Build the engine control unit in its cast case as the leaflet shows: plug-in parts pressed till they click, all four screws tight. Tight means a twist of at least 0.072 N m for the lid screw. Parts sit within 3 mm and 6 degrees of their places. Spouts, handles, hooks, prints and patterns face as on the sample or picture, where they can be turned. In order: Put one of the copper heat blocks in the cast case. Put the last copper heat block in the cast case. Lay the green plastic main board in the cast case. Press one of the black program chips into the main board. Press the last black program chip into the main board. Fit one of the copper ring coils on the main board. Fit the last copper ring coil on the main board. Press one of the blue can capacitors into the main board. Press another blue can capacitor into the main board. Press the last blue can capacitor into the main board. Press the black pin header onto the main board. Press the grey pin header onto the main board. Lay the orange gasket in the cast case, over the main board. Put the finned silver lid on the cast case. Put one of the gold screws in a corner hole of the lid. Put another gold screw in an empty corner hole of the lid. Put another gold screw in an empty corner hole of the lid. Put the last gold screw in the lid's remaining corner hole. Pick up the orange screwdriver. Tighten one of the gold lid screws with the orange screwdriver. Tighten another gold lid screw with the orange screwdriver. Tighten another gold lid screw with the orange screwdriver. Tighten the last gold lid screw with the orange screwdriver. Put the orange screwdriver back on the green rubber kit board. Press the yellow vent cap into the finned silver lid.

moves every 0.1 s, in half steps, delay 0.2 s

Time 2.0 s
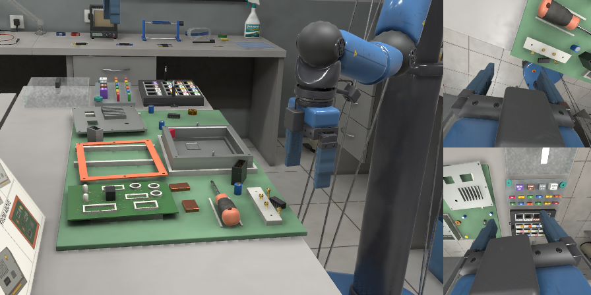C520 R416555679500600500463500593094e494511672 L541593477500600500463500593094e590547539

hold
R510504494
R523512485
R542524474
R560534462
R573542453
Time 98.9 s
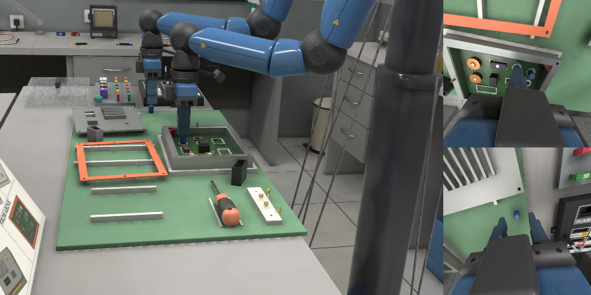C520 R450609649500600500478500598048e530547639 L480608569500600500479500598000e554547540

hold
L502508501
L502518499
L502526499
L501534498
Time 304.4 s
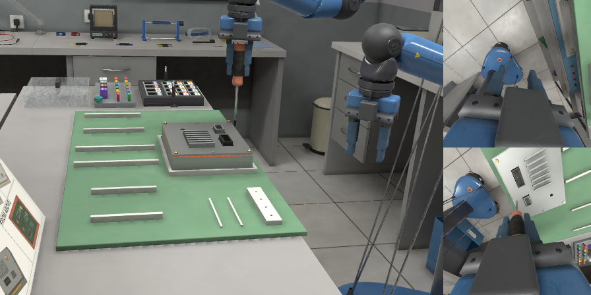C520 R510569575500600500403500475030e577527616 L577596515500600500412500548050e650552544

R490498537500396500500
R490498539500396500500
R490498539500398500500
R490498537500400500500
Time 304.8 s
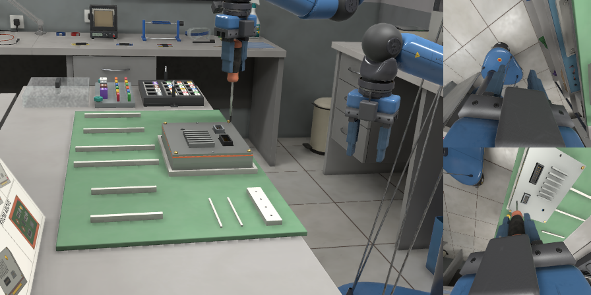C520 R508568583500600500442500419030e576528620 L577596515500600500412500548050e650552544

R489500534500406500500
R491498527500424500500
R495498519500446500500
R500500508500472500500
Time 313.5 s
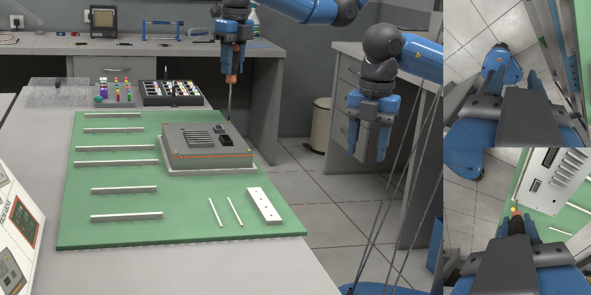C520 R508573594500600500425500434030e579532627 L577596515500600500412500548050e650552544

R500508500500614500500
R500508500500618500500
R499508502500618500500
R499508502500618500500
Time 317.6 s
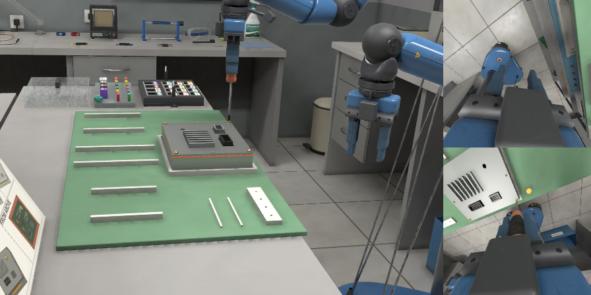C520 R508572594500600500479500598030e578532627 L577596515500600500412500548050e650552544

R500498500500384500500
R500500500500384500500
R502502501499386502500
R502504501499386502500
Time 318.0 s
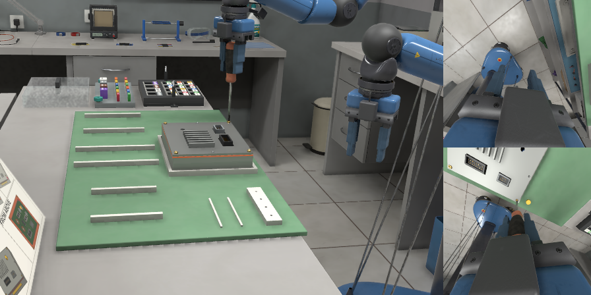C520 R508572594500600500407500537030e578532626 L577596515500600500412500548050e650552544

R501506498502384501500
R501506498502384501500
R500508500500394500500
R499510502500434500500
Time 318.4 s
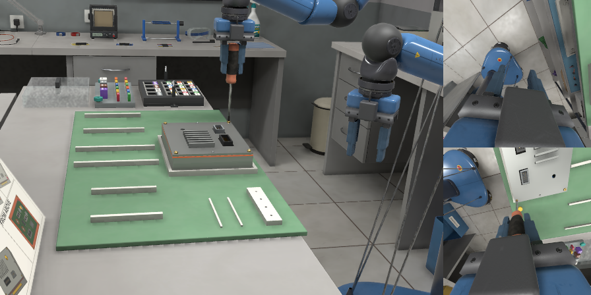C520 R508573594500600501408500462030e578532626 L577596515500600500412500548050e650552544

R499508502500484500500
R499508502500546500500
R500508500500594500500
R500508500500614500500
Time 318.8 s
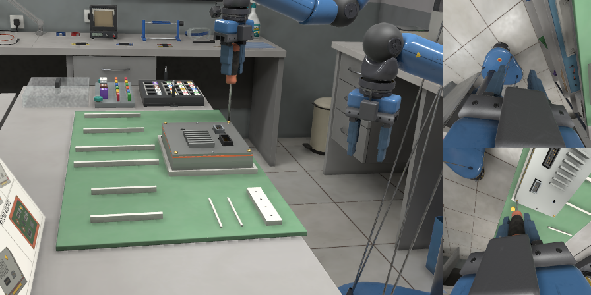C520 R508573594500600500425500433030e578532626 L577596515500600500412500548050e650552544

R499508502500618500500
R499508502498618499500
R499508502500618500500
R500510500500618500500
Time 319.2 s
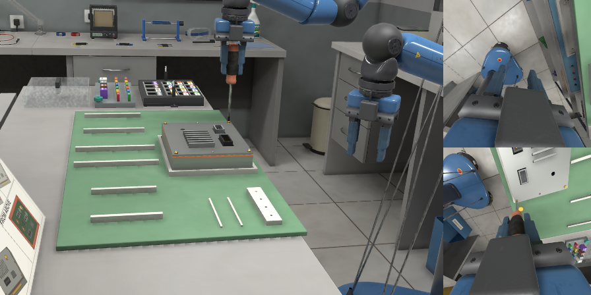C520 R508573594500600500401500510030e578532627 L577596515500600500412500548050e650552544

R500510500500618500500
R499510502500618500500
R499510502498618499500
R499510502498618499500
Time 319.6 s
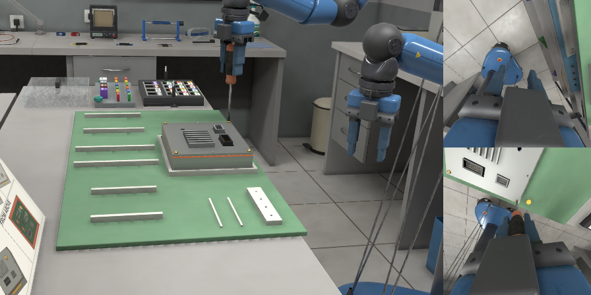C520 R508573594500600501454499589030e578532626 L577596515500600500412500548050e650552544

R500510500500618500500
R500510500500618500500
R502510501500618500500
R502510501500618500500
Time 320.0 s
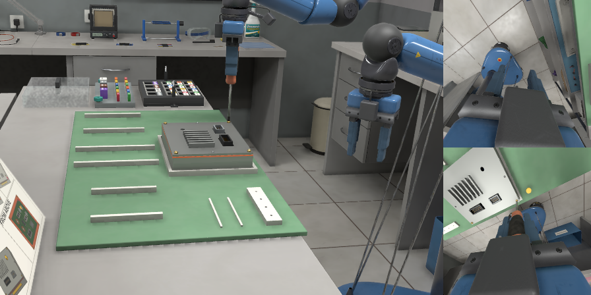C520 R508573594500600500539500592030e578532626 L577596515500600500412500548050e650552544

R500510500500618500500
R500510500500618500500
R499510502499620502500
R499510502499620502500
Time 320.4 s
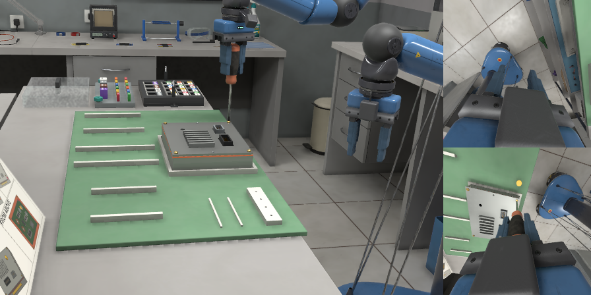C520 R508573594500600501596500529030e578532626 L577596515500600500412500548050e650552544

R499510502498618499500
R500510500500618500500
R500510500500610500500
R500510500500570500500
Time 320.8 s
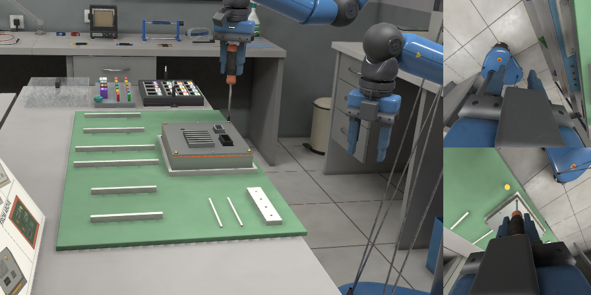C520 R508573594500600500589500454030e578532626 L577596515500600500412500548050e650552544

hold
hold
hold
R500502500500498500500
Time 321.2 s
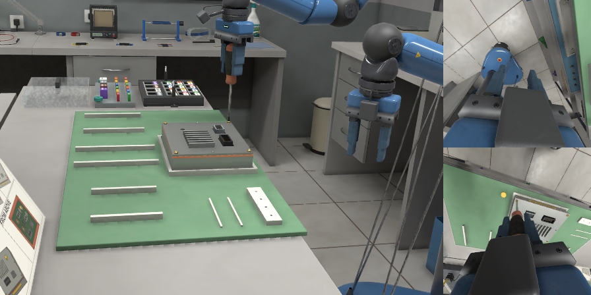C520 R508573594500600500563500422030e578532626 L577596515500600500412500548050e650552544

R499494502500488500500
R499492502500448500500
R500494500500408500500
R502498501500390500500
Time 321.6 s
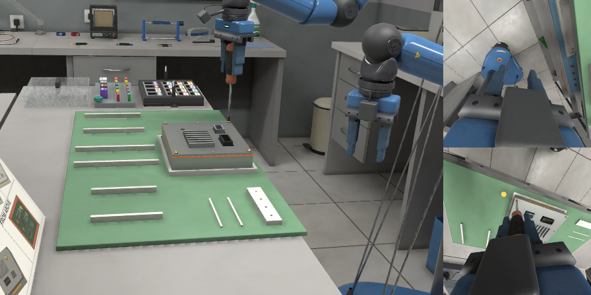C520 R508572594500600500576500435030e579532627 L577596515500600500412500548050e650552544

R502498501500386500500
R502498501500386500500
R500498500500386500500
R500500500500384500500
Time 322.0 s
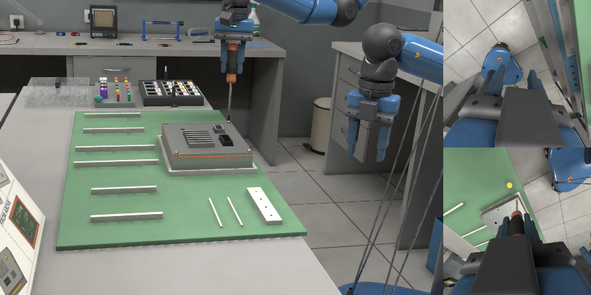C520 R508572594500600500599500515030e579532627 L577596515500600500412500548050e650552544

R500500500500384500500
R500500500500386500500
R500498500500386500500
R500498500502386501500
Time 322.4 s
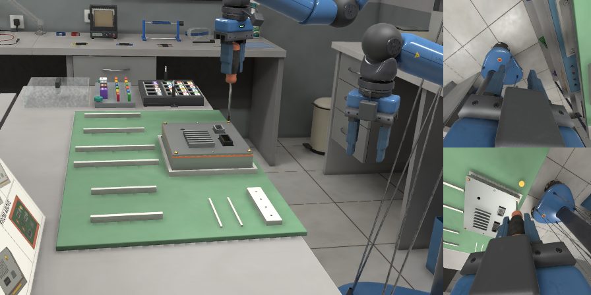C520 R508572594500600500552500585030e579533627 L577596515500600500412500548050e650552544

R500498500502386501500
R500500500500386500500
R500500500501384498500
R500498500500384500500
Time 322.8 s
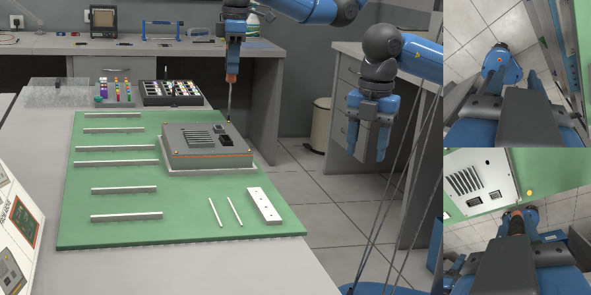C520 R508572594500600500469500595030e579532627 L577596515500600500412500548050e650552544

R500498500500386500500
R502500501502386501500
R502502501502386501500
R500504500500384500500
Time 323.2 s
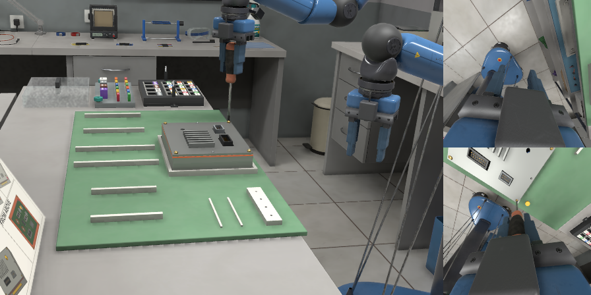C520 R508572594500600500407500537030e578532626 L577596515500600500412500548050e650552544

R500506500500384500500
R500506500500386500500
R502508501500394500500
R500510500500434500500
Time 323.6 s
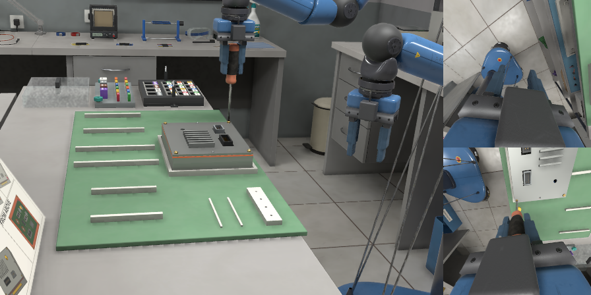C520 R508573594500600500412500452030e578532627 L577596515500600500412500548050e650552544

R500510500500484500500
R500510500500544500500
R500510500500594500500
R500510500500614500500
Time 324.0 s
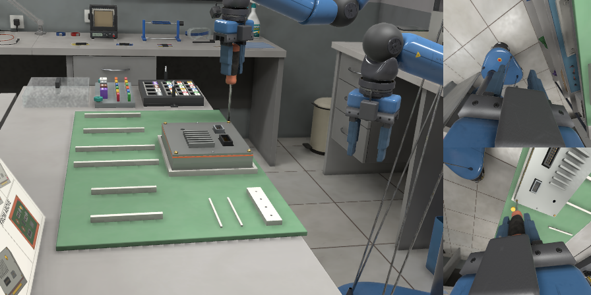C520 R508573594500600500420500440030e578532627 L577596515500600500412500548050e650552544

R499510502500618500500
R499510502500618500500
R499510502500618500500
R499510502500618500500
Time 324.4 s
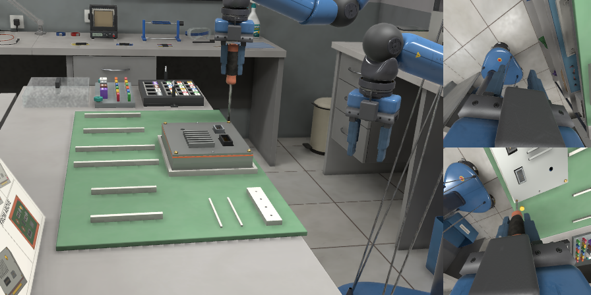C520 R508573594500600500402500521030e578532626 L577596515500600500412500548050e650552544

R499510502500618500500
R500510500500618500500
R500510500500618500500
R502510501500618500500
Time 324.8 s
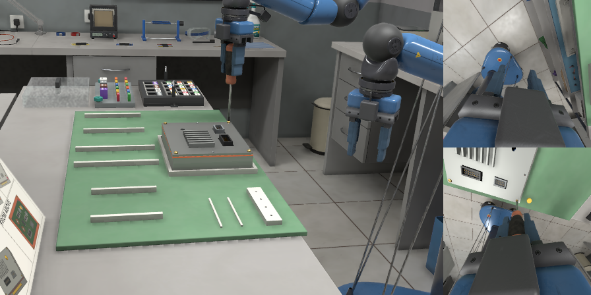C520 R508573594500600500454500589030e578532626 L577596515500600500412500548050e650552544

R501510502500618500500
R499510502500618500500
R500510500500618500500
R502510501500618500500
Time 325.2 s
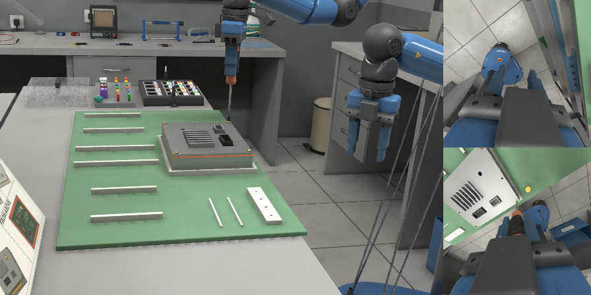C520 R508573594500600500539500592030e578532626 L577596515500600500412500548050e650552544

R502510501499618502500
R499510502498618499500
R499510502498620499500
R500510500500620500500
